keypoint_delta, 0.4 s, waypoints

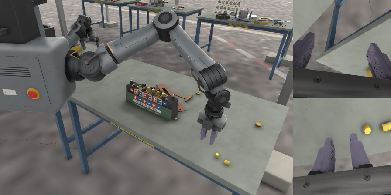R 252 589 649, -1 100 0, 77 1 -64, 29. L -383 476 1447, 2 93 36, -100 0 5, 94. Base. Camera 660, 0 52 85, 100 -1 0

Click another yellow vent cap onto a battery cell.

R533523458501499499502499500 L500500500500500500500500500 B500500500
